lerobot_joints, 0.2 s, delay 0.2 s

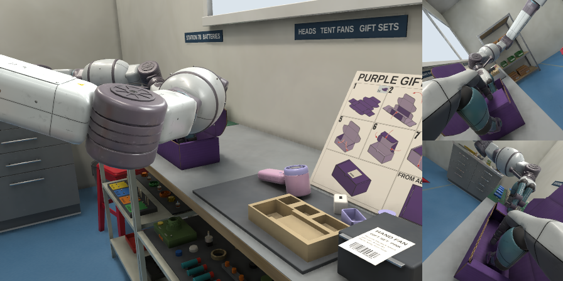R joints 96 38 -73 91 101 -60 -48, 741 -33 25, 0 10 -100, 2 100 10, 9, tips 21 37 153, 23 79 155, 8 55 93. L joints 92 48 -66 89 128 -60 -71, 740 106 90, -1 -44 -90, 2 90 -44, 32, tips 21 -22 153, 21 -94 155, 9 -55 93. Torso joints 392. Base. Camera 283 -1086 368, 44 86 -26, 88 -47 -6
{"right_j1.pos": 95.7, "right_j2.pos": 38.4, "right_j3.pos": -72.8, "right_j4.pos": 90.5, "right_j5.pos": 100.8, "right_j6.pos": -59.8, "right_j7.pos": -47.7, "right_grip.pos": 8, "right_thumb_x.pos": 21.2, "right_thumb_y.pos": 36.9, "right_thumb_z.pos": 152.7, "right_index_x.pos": 23.3, "right_index_y.pos": 78.5, "right_index_z.pos": 154.7, "right_middle_x.pos": 8.4, "right_middle_y.pos": 54.6, "right_middle_z.pos": 93.0, "left_j1.pos": 91.7, "left_j2.pos": 47.5, "left_j3.pos": -65.8, "left_j4.pos": 88.6, "left_j5.pos": 128.1, "left_j6.pos": -59.7, "left_j7.pos": -70.5, "left_grip.pos": 27, "left_thumb_x.pos": 21.3, "left_thumb_y.pos": -21.6, "left_thumb_z.pos": 153.0, "left_index_x.pos": 21.5, "left_index_y.pos": -93.6, "left_index_z.pos": 154.6, "left_middle_x.pos": 8.8, "left_middle_y.pos": -54.6, "left_middle_z.pos": 93.0, "t1.pos": 391.7, "forward.pos": 0.0, "left.pos": 0.0, "turn_left.pos": 0.0}

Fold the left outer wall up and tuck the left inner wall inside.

{"right_j1.pos": 95.2, "right_j2.pos": 38.4, "right_j3.pos": -72.7, "right_j4.pos": 90.2, "right_j5.pos": 101.1, "right_j6.pos": -59.4, "right_j7.pos": -48.4, "right_grip.pos": 10, "right_thumb_x.pos": 21.3, "right_thumb_y.pos": 34.4, "right_thumb_z.pos": 153.8, "right_index_x.pos": 22.8, "right_index_y.pos": 78.8, "right_index_z.pos": 154.6, "right_middle_x.pos": 8.4, "right_middle_y.pos": 54.5, "right_middle_z.pos": 93.2, "left_j1.pos": 96.1, "left_j2.pos": 45.7, "left_j3.pos": -70.6, "left_j4.pos": 89.7, "left_j5.pos": 119.3, "left_j6.pos": -60.0, "left_j7.pos": -63.0, "left_grip.pos": 27, "left_thumb_x.pos": 21.2, "left_thumb_y.pos": -21.7, "left_thumb_z.pos": 153.0, "left_index_x.pos": 21.3, "left_index_y.pos": -93.1, "left_index_z.pos": 154.6, "left_middle_x.pos": 8.8, "left_middle_y.pos": -54.6, "left_middle_z.pos": 93.1, "t1.pos": 391.4, "forward.pos": -0.1, "left.pos": -0.1, "turn_left.pos": 0.0}
